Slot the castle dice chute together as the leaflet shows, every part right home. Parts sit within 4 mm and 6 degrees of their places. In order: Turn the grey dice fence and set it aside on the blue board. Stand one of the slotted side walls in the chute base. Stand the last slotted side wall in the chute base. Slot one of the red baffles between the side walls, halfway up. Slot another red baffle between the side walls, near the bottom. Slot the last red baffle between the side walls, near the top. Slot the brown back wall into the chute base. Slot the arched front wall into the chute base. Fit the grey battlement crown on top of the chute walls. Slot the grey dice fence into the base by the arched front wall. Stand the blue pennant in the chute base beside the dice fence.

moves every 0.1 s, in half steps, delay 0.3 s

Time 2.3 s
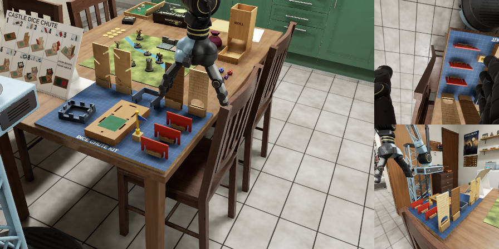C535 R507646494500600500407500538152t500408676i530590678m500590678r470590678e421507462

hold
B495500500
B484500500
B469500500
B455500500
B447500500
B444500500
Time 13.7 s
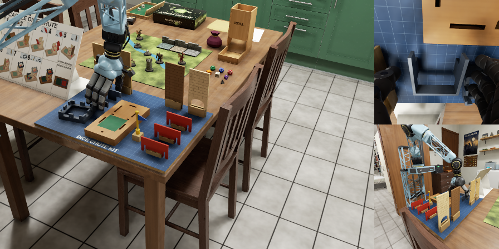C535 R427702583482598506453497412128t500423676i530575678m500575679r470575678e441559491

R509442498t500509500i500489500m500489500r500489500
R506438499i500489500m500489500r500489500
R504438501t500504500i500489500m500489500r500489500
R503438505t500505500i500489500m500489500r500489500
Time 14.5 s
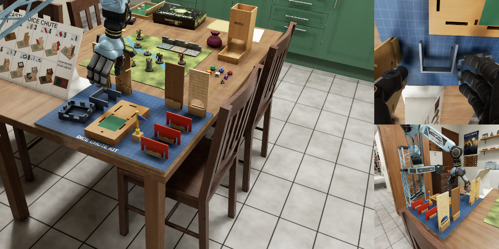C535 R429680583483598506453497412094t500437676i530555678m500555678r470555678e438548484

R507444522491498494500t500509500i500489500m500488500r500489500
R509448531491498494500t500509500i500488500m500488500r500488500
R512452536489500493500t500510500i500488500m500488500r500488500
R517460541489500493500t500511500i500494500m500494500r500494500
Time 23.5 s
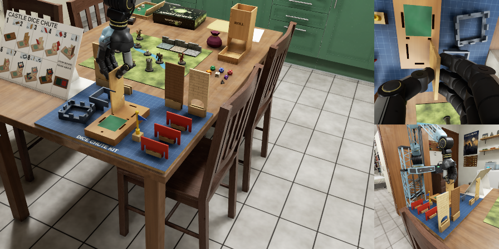C535 R440667565489599506412488546002t500485676i530510678m500510678r470510678e417522479

R500484500t500496500i500505500m500505500r500505500
R500470500t500491500i500510500m500510500r500511500
R500460500t500487500i500512500m500512500r500512500
R500460502500502500500t500490500i500510500m500510500r500510500
R498462510500508500500t500495500
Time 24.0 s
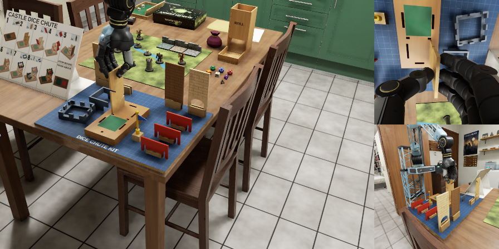C535 R440665565489599506412487547008t500482676i530514678m500514678r470514678e416522479

R494466515500516500500
R491470520500518500500
R491474522500520500500
R486478532500526500500
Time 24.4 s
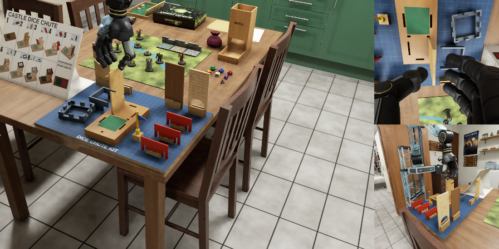C535 R439656566489599507414487550029t500472676i530525678m500525678r470525678e413518477

R482482543500534500500
R474484558500544500500
R469488571500554500500
R467494577500558500500
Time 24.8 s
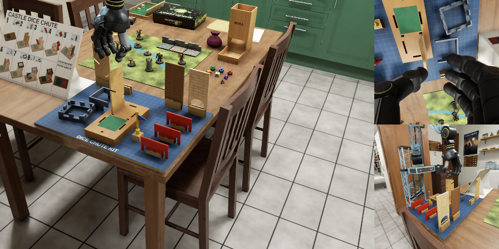C535 R437651572491599508425487565030t500472676i530525678m500525678r470525678e408515479

R465500576500560500500
R467504577500560498500
R467506577500560498500
R467510577500560498500
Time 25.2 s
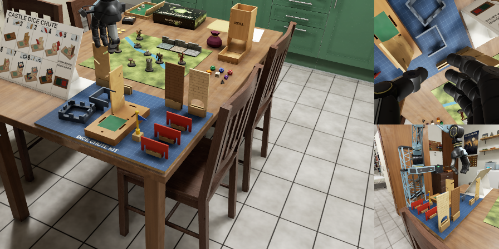C535 R430649587494599511456487589030t500472676i530525678m500525678r470525678e401516489

R467514577500558498500
R471518571500554498500
R475520564500548498500
R480520549500538500500
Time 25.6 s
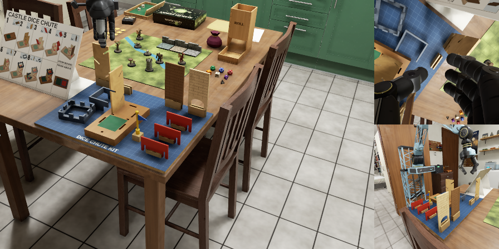C535 R424650601499599512494488599030t500472676i530525678m500525678r470525678e392519502

R485520538500528500500
R489524530502524499500
R492530527502522499500
R495534519500516500500
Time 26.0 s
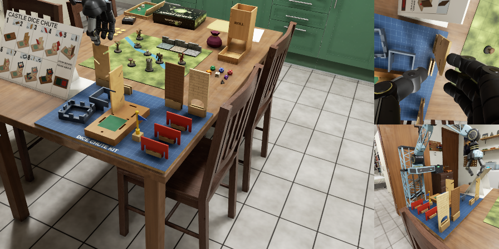C535 R418655616504599511532489594030t500472676i530525678m500525678r470525678e384525515

R499534512500510500500
R501522504
hold
hold
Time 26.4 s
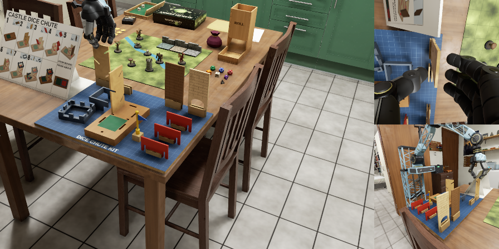C535 R417662621505599510545489589030t500472676i530525678m500525678r470525678e381530522

R500500498
R500502500t500501500i500498500m500498500r500498500
R500510500500502500500t500505500i500494500m500495500r500494500
R501520502
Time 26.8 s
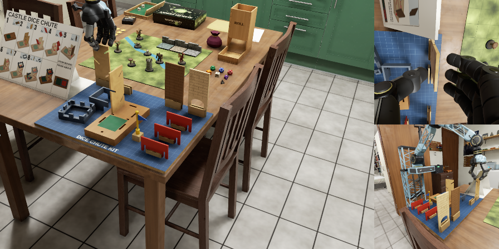C535 R417663621506599510546488588030t500472676i530525678m500525678r470525678e381531523

R501524502i500494500m500495500r500494500
R500520502502500500500t500505500i500494500m500495500r500494500
R500510500i500494500m500495500r500494500
Rt500504500i500494500m500495500r500494500
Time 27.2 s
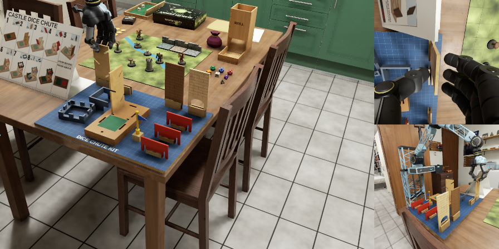C535 R417666622506599510547488588022t500476676i530520678m500521678r470520678e381532524

Rt500504500i500494500m500495500r500494500
Rt500504500i500494500m500495500r500494500
Rt500504500i500494500m500495500r500494500
R500500500t500504500m500495500
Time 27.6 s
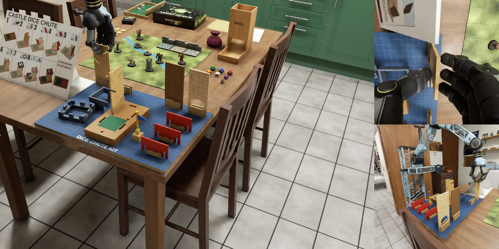C535 R417669622506599511547488588012t500480676i530514678m500516678r470514678e382534525

Rt500499500i500498499m500495500r500499499
Rt500510496i500494497m500496498r500494497
Rt500520490i500489494m500491495r500488494
R500498500t500529485i500485493m500488493r500484493
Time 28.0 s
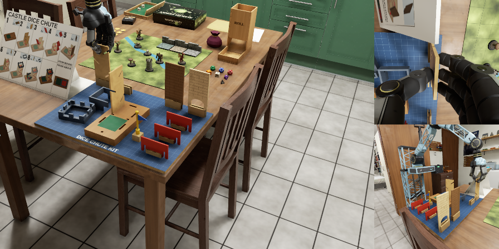C535 R417668622506599511547488588004t500483676i530509679m500510678r470509679e382533525

R500486500t500527486
R500474500
R500462500
R500456500
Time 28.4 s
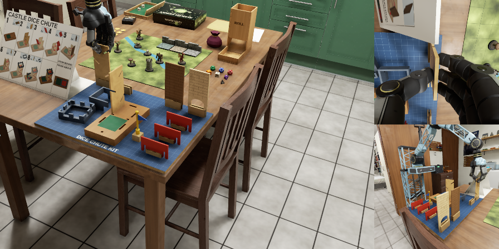C535 R417668622506599511547488588000t500485675i530508678m500508677r470508678e382534525

R500460500
R500470498
R500484500
hold
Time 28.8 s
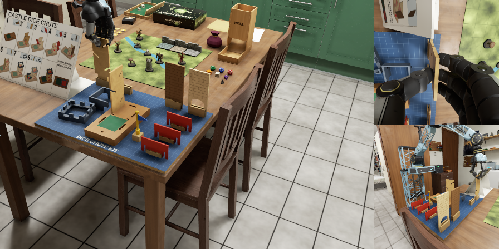C535 R417660622506599511547487588000t500485675i530508678m500508677r470508678e381530523

R500500500
hold
R503498497
R518492486500494500500
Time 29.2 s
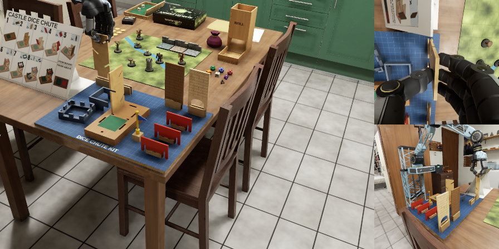C535 R417657622506599511547488588000t500485675i530508678m500508677r470508678e380529521

R536484471500486500500
R561474453500472500500
R576468438500460502500
R584468432500450502500e572482433
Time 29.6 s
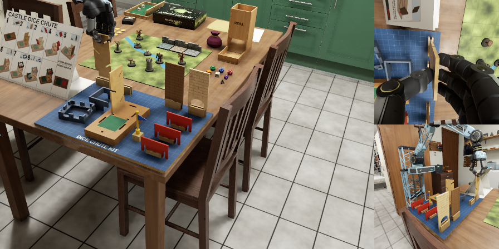C535 R420656620505599511544488589000t500485675i530508678m500508677r470508678e381528520

R582472431500444502500e572488433
R577478436500442500500e564494439
R570484439500442500500
R564490437500442500500
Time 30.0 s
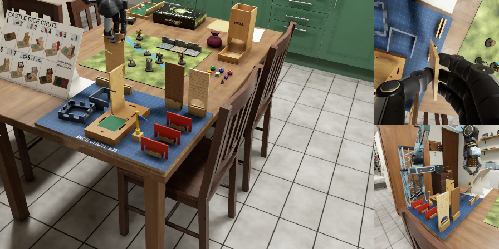C535 R436650607501599512514488598000t500485675i530508678m500508677r470508678e392524509

R559494434500442500500
R551498426498442500500
R542500418498442500500
R529504406500442500500
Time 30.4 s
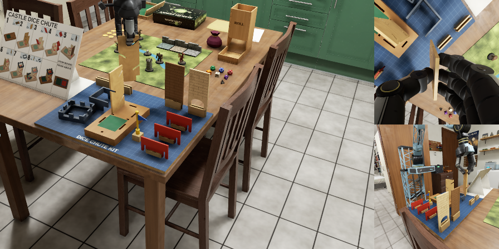C535 R450647593497599512471488595000t500485675i530508678m500508677r470508678e405523496

R514510397500442500500
R498520395498446500500
R488530405498452500500
R487538433498464501500
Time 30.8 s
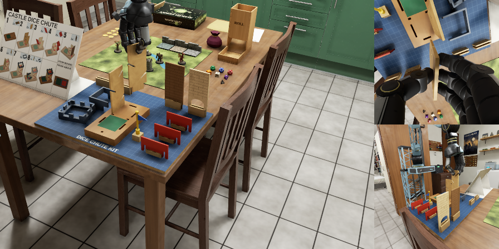C535 R458648574493599509433488574000t500485675i530508678m500508677r470508678e413522483

R492540463500478502500
R497536487
R499526496498498500500
R500512500
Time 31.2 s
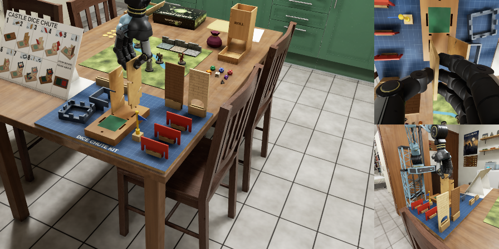C535 R456654557490599506414489549000t500485675i530508678m500508677r470508678e416519471

hold
Rm500489495r500484492
hold
R500500500
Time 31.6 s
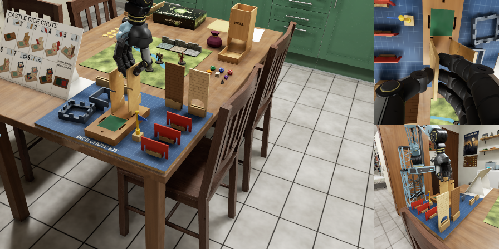C535 R456659556490599505412489547000t500485675i530508678m500508677r470508678e418521472

R500504500
R500510500
R500512502
R500510502502500500500
